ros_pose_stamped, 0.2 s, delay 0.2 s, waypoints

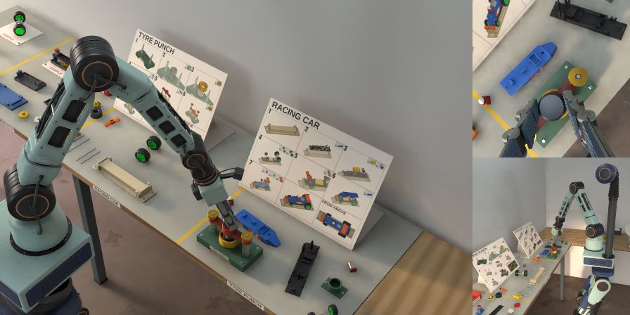R 430 -281 129, 28 -21 -94, -61 -79 0, 39. Base. Camera -517 -988 1414, 60 44 -67, 60 -80 2
pose: {position: {x: 0.4297, y: -0.2805, z: 0.1288}, orientation: {x: 0.932, y: -0.316, z: 0.167, w: 0.054}}
gripper: {position: 0.0389}
base: {forward: 0.0000, left: 0.0000, turn_left: 0.000}

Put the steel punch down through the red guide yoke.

pose: {position: {x: 0.4285, y: -0.2789, z: 0.1168}, orientation: {x: 0.931, y: -0.322, z: 0.164, w: 0.057}}
gripper: {position: 0.0282}
base: {forward: 0.0000, left: -0.0001, turn_left: 0.000}
